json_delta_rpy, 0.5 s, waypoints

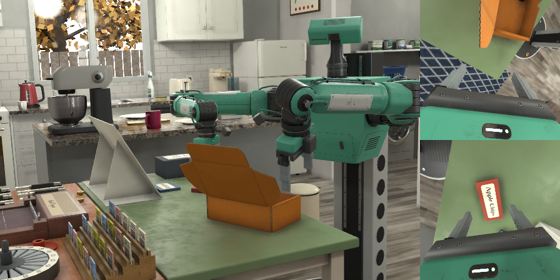R 486 -254 78, 0 1 -100, 97 25 0, 82. L 724 296 176, -29 -19 -94, -95 -8 31, 99. Base. Camera 1753 1032 457, -70 -70 -15, -70 71 -4

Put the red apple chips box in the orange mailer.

{"right": {"position": {"x": 2.8, "y": 2.5, "z": -37.1}, "rotation": {"roll": 0.0, "pitch": -0.5, "yaw": 0.8}, "grip": 0.69}, "left": {"position": {"x": 0.1, "y": 0.1, "z": -0.1}, "rotation": {"roll": -0.1, "pitch": 0.0, "yaw": 0.0}}, "base": {"forward": 0.1, "left": 0.0, "turn_left": 0.0}}
